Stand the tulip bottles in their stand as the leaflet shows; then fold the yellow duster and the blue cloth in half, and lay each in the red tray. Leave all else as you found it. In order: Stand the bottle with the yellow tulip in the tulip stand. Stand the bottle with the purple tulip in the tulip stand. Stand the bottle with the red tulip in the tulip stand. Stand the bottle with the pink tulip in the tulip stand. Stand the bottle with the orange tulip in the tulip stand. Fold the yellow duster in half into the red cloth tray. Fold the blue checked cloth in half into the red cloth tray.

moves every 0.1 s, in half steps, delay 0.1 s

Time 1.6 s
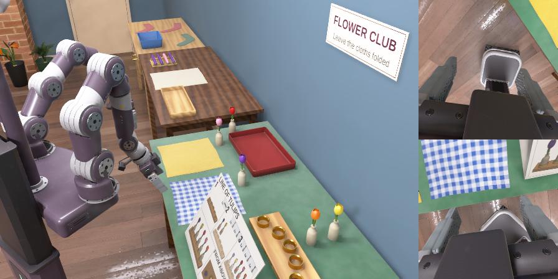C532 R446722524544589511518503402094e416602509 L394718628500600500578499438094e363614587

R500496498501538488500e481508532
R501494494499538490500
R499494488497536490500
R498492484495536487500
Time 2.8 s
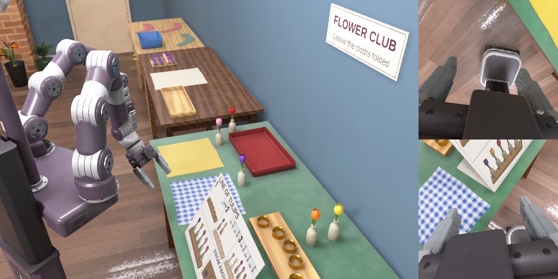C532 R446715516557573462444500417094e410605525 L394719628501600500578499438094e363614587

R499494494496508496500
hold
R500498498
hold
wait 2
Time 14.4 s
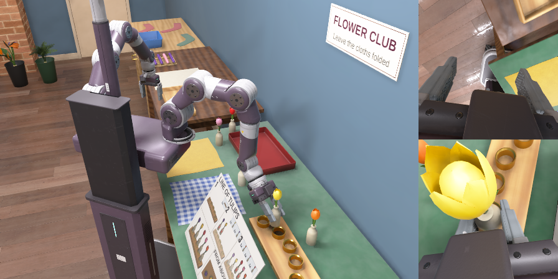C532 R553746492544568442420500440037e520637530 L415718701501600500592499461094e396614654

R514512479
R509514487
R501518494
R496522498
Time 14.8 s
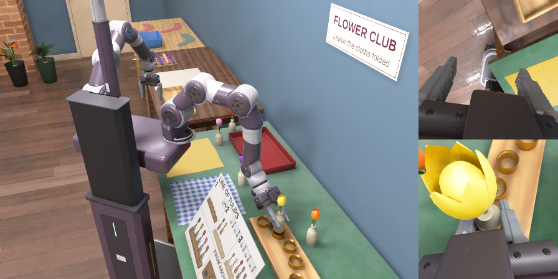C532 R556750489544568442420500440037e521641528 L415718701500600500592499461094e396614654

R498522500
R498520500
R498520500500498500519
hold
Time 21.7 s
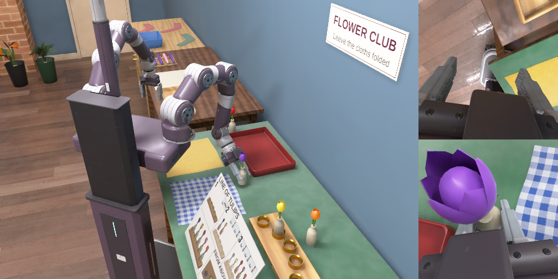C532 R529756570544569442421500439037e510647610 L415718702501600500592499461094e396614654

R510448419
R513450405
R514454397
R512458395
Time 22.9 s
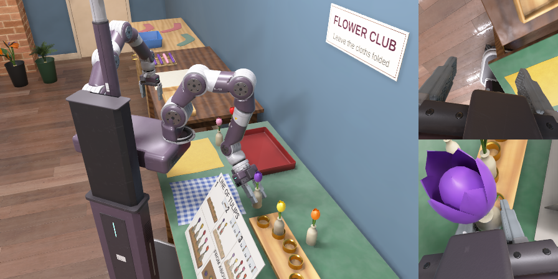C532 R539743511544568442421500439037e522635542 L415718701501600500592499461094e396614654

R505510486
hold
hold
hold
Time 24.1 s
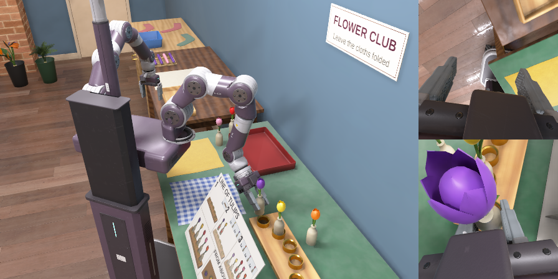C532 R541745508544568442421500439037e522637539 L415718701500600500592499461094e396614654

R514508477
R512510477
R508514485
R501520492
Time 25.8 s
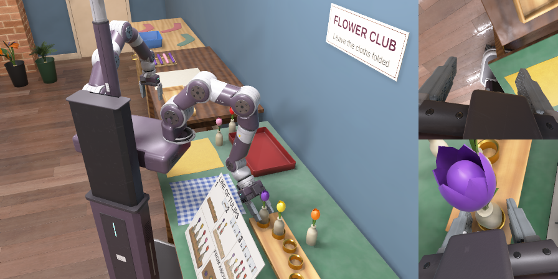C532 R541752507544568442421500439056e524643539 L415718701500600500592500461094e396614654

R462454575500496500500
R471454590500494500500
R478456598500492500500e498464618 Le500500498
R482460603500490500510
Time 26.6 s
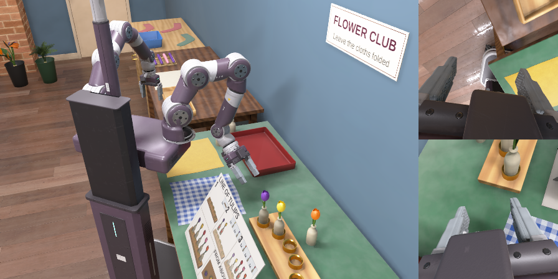C532 R532735544550568447428499431066e517628580 L415718701500600500592500461094e396614654

R483468607502484500500
R481470609502484500500
R481472609500482500500
R479474608500482502500
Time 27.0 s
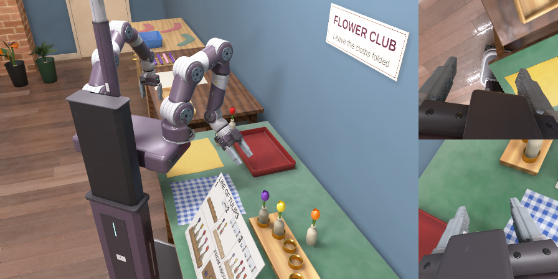C532 R528727569558568454438500422066e497618603 L415718701500600500592499461094e396614654

R475476610502482502500
R473478608502480500500
R471480610502480500500
R469484607500480502500
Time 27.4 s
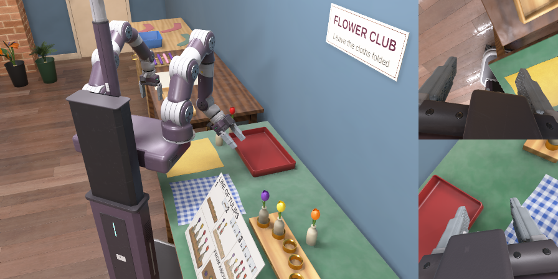C532 R522722593563568463450500414066e482613611 L415718701501600500592499461094e396614654

R465486607500478502500
R461488609502478500500
R459492608502480500500
R457496606502480502500
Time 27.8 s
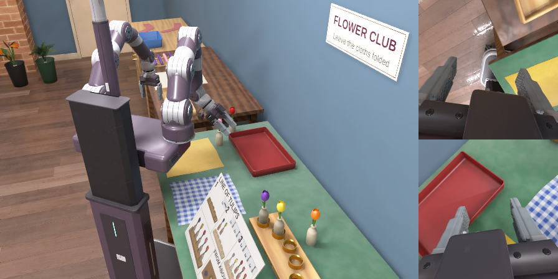C532 R515719616568568473463500407066e470613616 L415718702501600500592499461094e396614654

R453500606502478502500
R452502604500478500500
R450506604500478500500
R452512602502480500500
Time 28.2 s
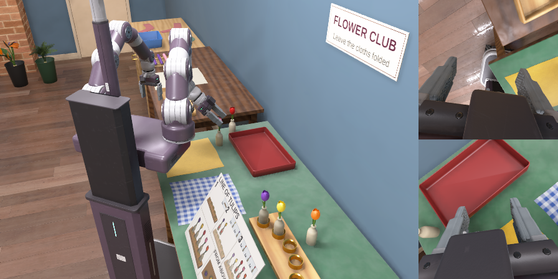C532 R505719638571568483478499403066e461617622 L415718702501600500592499461094e396614654

R452518602502480500500
R454524602502480502500
R460534601502480502500
R470544598502480500500
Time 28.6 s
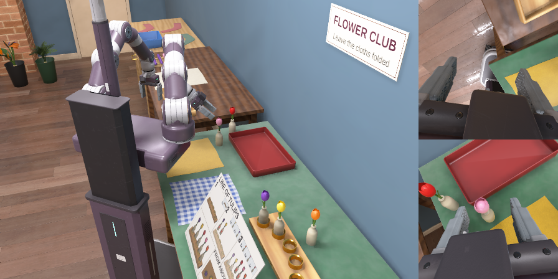C532 R495724660573568493491499400066e455627629 L414718702501600500592499461094e396614654

R491558592502482500500
R514568584502484500500
R542574564502486500500
R562572546
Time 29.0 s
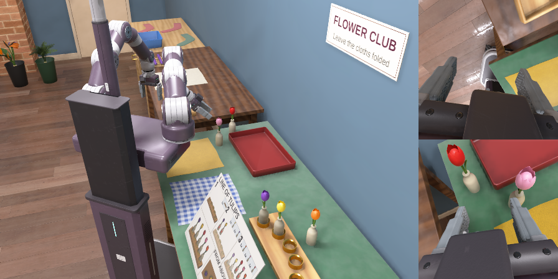C532 R495737679573568501502499400066e456645637 L414718702501600500592499461094e396614654

R567562529504494500500
R565552516
R552536507
R536522504
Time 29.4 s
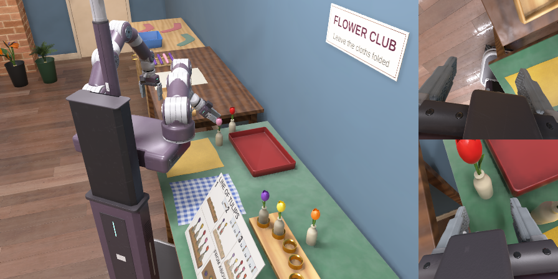C532 R508750685573568503505499400066e464657639 L415718702501600500592499461094e396614654

R518510502
R506502499
R500498498500498500500
hold
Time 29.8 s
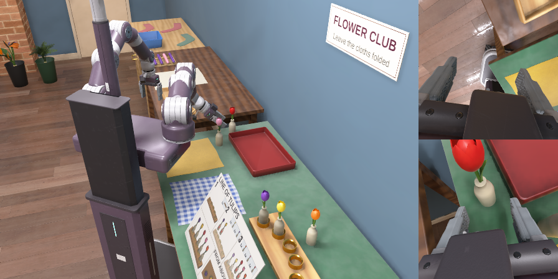C532 R511752685573568504505500400066e466659639 L414718702501600500592499461094e396614654

hold
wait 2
R502498496
hold
R502498496
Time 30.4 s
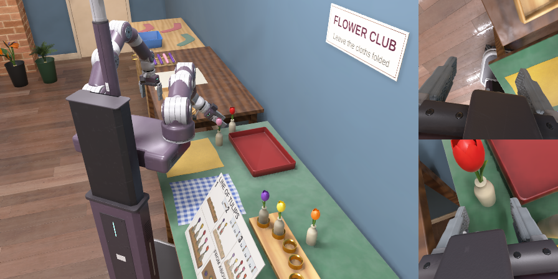C532 R512752685573568504506500400066e466658639 L414718702501600500592499461094e396614654

hold
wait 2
R510504501
R522510504
R533518507
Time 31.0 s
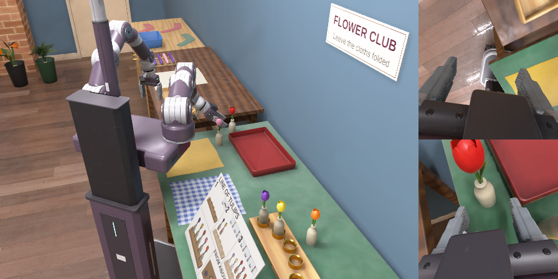C532 R513753685573568504506500400066e467659639 L414718702501600500592499461094e396614654

R541524508
R546526505
R544524500
R534520499
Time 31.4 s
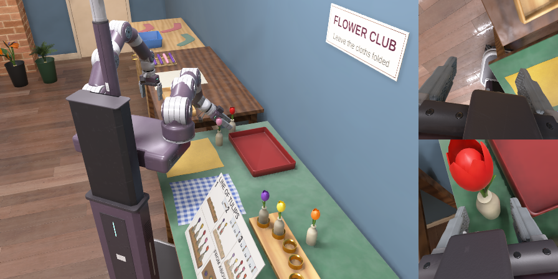C532 R522758687573568504506499400066e473668639 L415718702501600500592499461094e396614654

R524514498
R512506499
hold
hold
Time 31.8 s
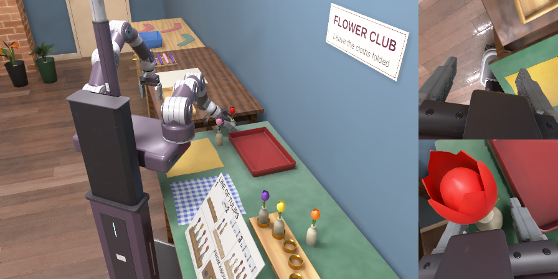C532 R526761688573568504506500400066e475671638 L415718702501600500592499461094e396614654

R500498496500500500460
R500498496500500500460
R500498498500500500472
hold
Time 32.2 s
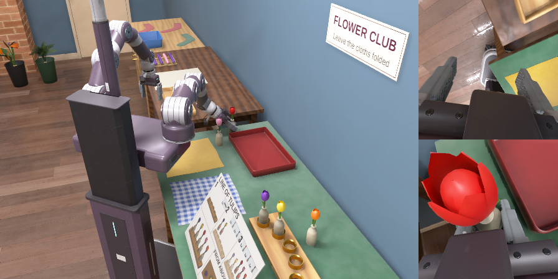C532 R527761687573568504506500400037e475671638 L415718702501600500592499461094e396614654

R500496498
R500482498
R500464496
R505438494502496500500
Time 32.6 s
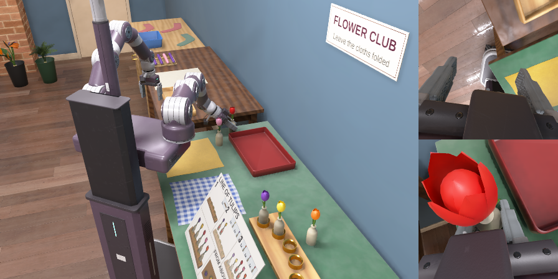C532 R527760688573568504506499400037e475670638 L415718702501600500592499461094e396614654

R509418489500492500500
R518404478500482500500
R527400469500474500500
R534410457498468500500
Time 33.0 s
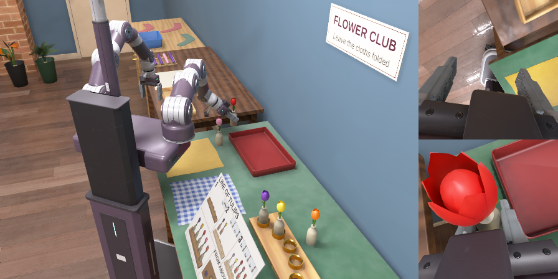C532 R529742685572568513517501402037e479644634 L414718702501600500592499461094e396614654

R535422451498466500500
R534436445500464500500
R532450439500462500500
R531462431498462500500
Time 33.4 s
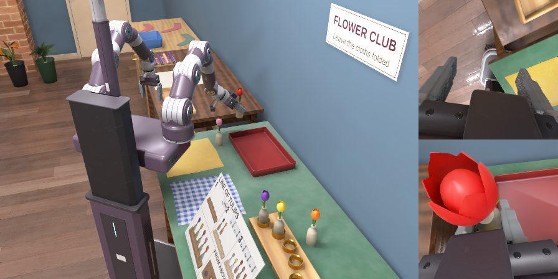C532 R537727675566568531543501410037e486625621 L415718702501600500592499461094e396614654

R527470426498462500500e545452434
R526478420500462500500e549462431
R525486414500462500500e553472427
R525492406500462500500e558484423
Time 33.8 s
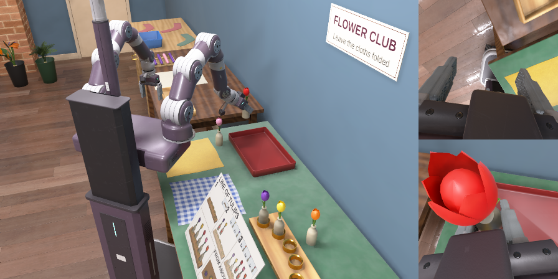C532 R542721659554569549567500425037e496617606 L415719701501600500592499461094e396614654

R524496402500462500500e560486420
R522500398500462500500e563494416
R524500396500462498500e561498412
R525500394500462500500e561500410 Le502504502
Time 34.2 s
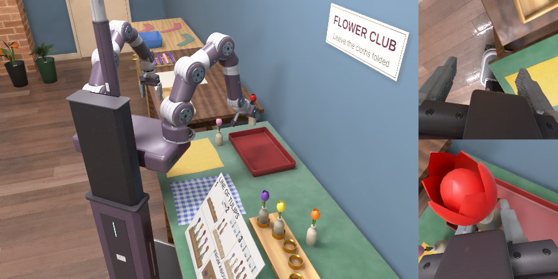C532 R547721638538568562585500447037e509615587 L415718701501600500592499461094e396614654

R525498394500464500500
R529494394500464500500
R533488395500462498500
R532484397500462498500
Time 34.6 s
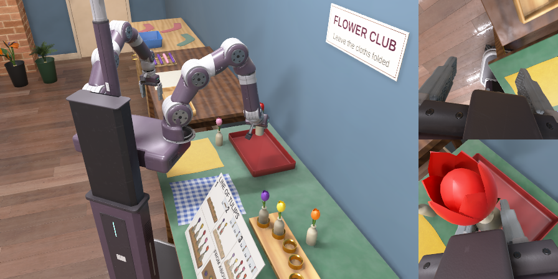C532 R553720616519568571596501473037e519615568 L415718701501600500592499461094e396614654

R534480399498464500500
R533478409498466500500
R530478423500470500500
R522482444500478500500
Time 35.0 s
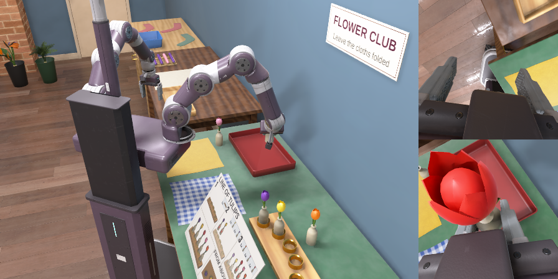C532 R560716595500568573600501499037e524617554 L415718701500600500592499461094e396614654

R514486463500486498500
R506490482500494498500
hold
hold
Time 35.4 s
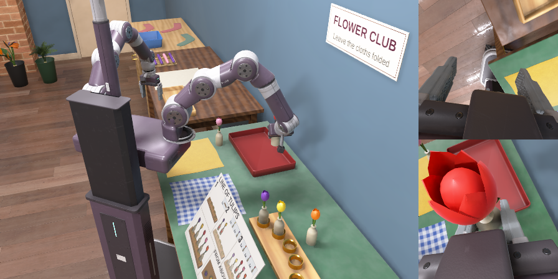C532 R562714588494568573600501508037e524619551 L415718701500600500592499461094e396614654

hold
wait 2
R496496502
hold
hold
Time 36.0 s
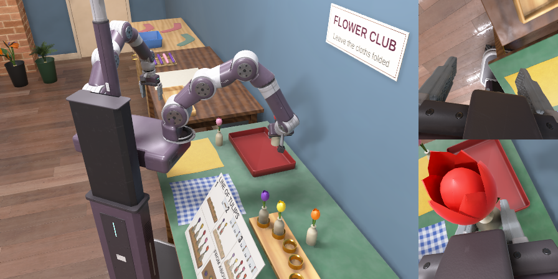C532 R562714589494568573600500508037e524618551 L415718701500600500592500461094e396614654

hold
B500499500
B495495495
B486487486
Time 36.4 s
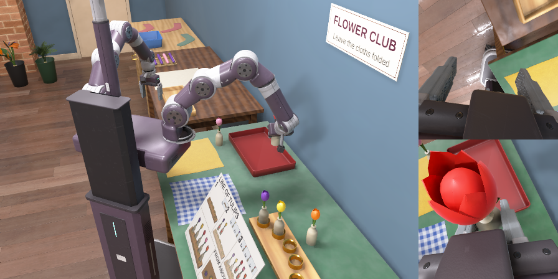C532 R563714588495568573600500507037e525618550 L416719701501600500592499460094e397614653

B476478476
B468470467
R503500488 B461464460
B456460455
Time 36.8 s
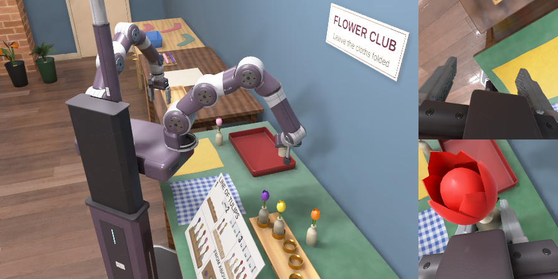C532 R569714556502568573600500498037e528618522 L434718683501600500588499452094e410614637

B453459453
B453459453
B457461456
B462466462
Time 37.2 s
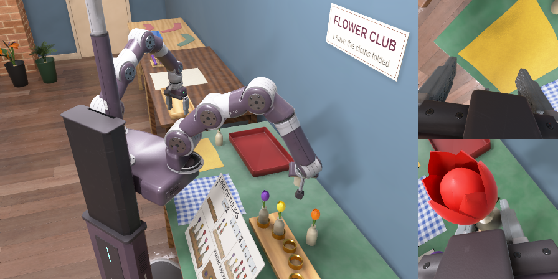C532 R575714509512568572599500484037e529618482 L458718653500600500580500440094e428614612

B469473469
B478480477
B489489487
hold
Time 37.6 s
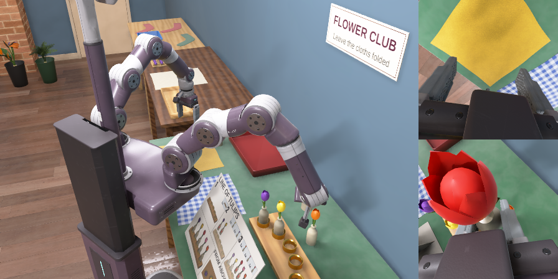C532 R574714484517568572597500477037e527618461 L468718636500600500576500435094e435615598

hold
hold
hold
hold
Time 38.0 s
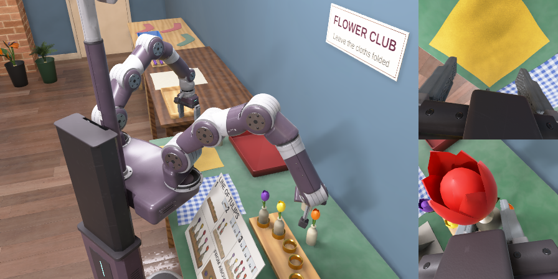C532 R574714486517568571597500477037e527618461 L468719638500600499576499435094e436615598

hold
hold
hold
hold
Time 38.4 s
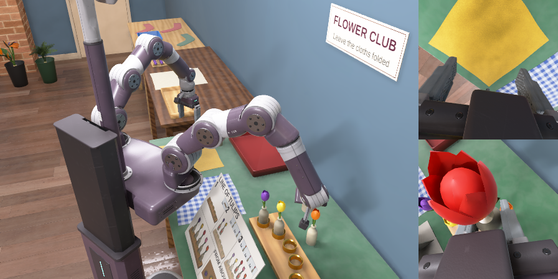C532 R575714486517568571597500477037e527618461 L468718637500600500576499435094e436614598

hold
R487506489
R476516478
R465534464
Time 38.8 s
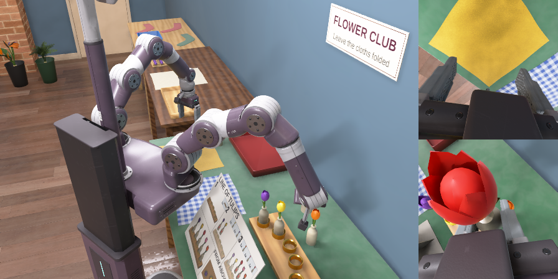C532 R572716483517568571597500477037e527619459 L468718637500600500576499435094e436614598

R456552457
R454570455
R458584456
R470586463
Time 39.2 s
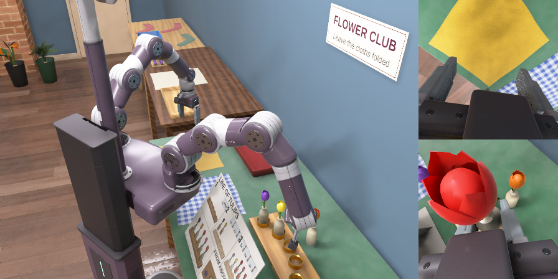C532 R564730474517568572597500477037e527629450 L468718637500600500576499435094e436614598

R478578474498498500500
R489556489
R494538501
R498518504
